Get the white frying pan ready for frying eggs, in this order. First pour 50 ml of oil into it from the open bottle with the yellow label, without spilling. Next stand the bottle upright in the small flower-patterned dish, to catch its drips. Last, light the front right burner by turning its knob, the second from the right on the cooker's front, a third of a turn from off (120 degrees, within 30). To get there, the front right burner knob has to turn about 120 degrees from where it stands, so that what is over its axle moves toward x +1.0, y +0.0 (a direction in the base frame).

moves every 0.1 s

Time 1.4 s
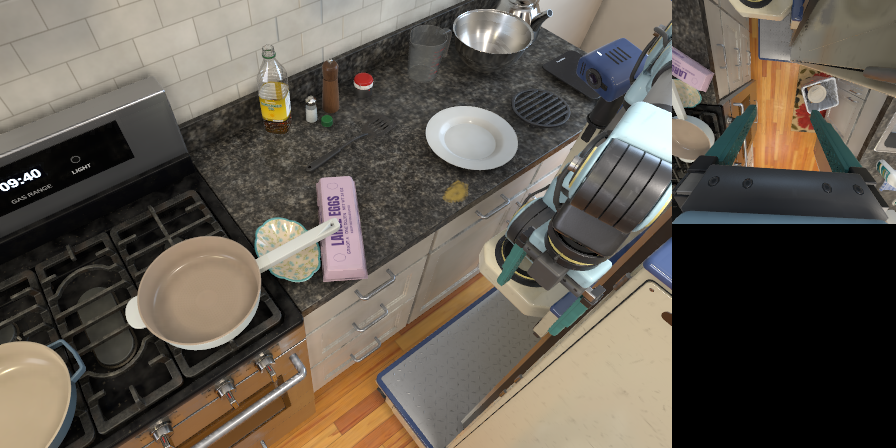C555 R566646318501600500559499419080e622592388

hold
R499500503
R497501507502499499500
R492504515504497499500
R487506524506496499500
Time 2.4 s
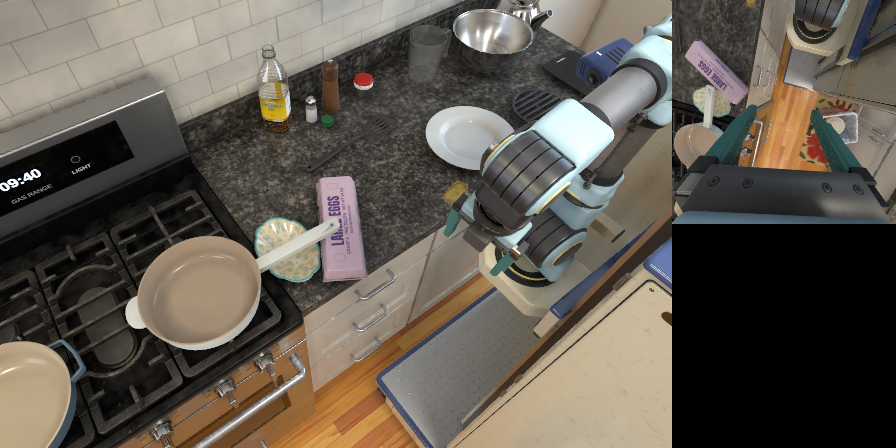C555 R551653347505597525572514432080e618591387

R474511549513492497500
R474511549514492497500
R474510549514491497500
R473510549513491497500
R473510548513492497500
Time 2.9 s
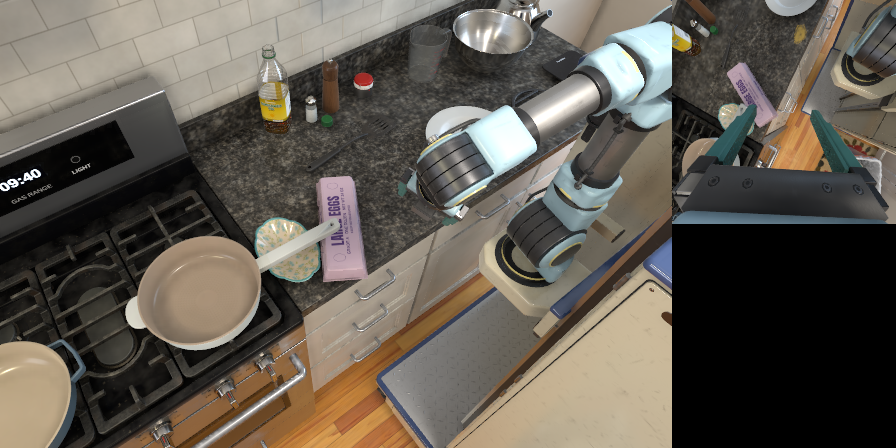C555 R536659374506587548583523449080e612590384

R473510549514492497500
R472510548513491497500
R473510548513491497500
R473510548513491498500
R472510548513491498500
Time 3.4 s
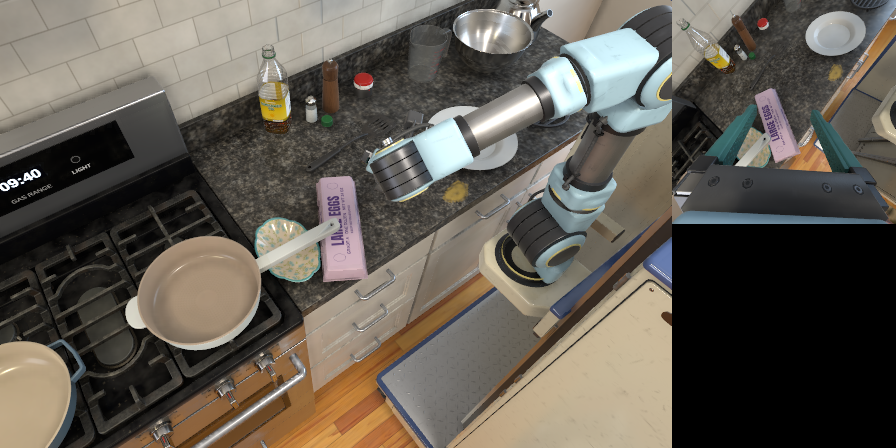C555 R521665401502572569591527469080e603590381

R472509547513491498500
R472510547513491497500
R472509547513491497500
R471509547513491498500
R472509546513491498500
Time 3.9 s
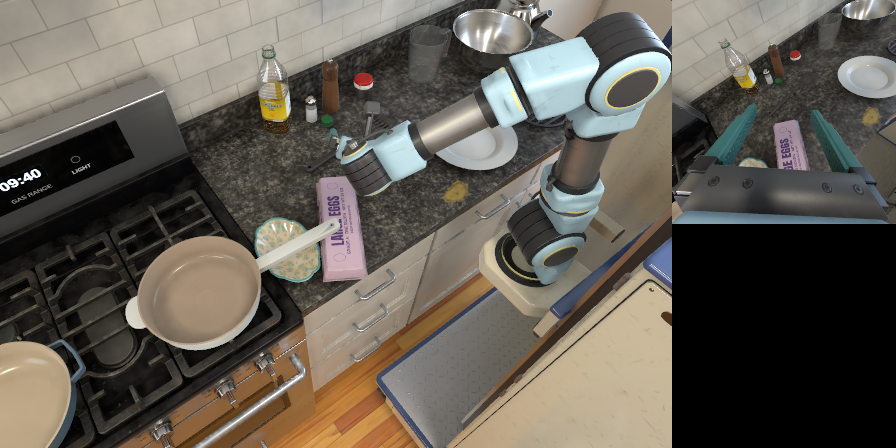C555 R506671427493554584596526491080e590591379

R471510546513491497500
R471510546513491497500
R471509546513491498500
R471509546513491498500
R471509545513491497500
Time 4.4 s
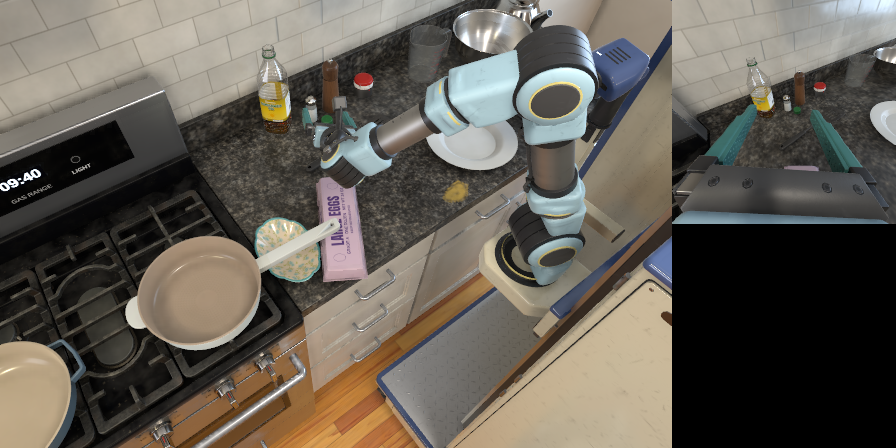C555 R490676453482533593597519512080e571596379

R471509545513490497500
R471509545513490498500
R470510544513491498500
R470510543512491497500
R472509543512491497500
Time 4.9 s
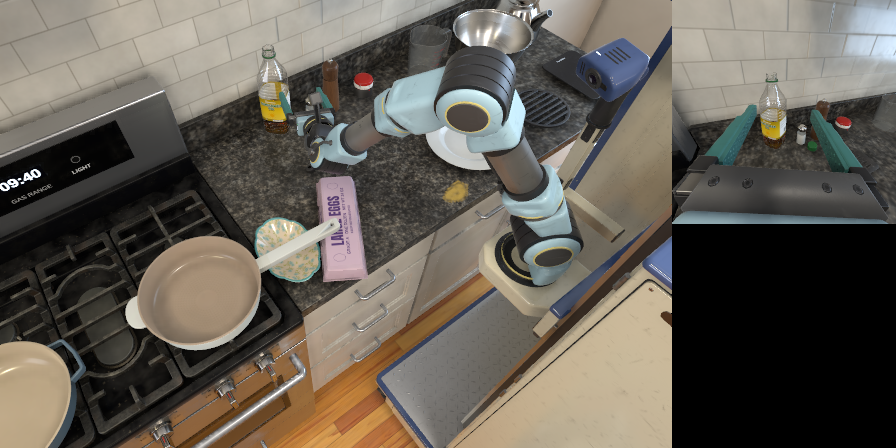C555 R475682478468512594595507531080e549607385

R476507538511492498500
R479507531509493499500
R484505522506495499500
R490503514504497499500
R496501507502498500500
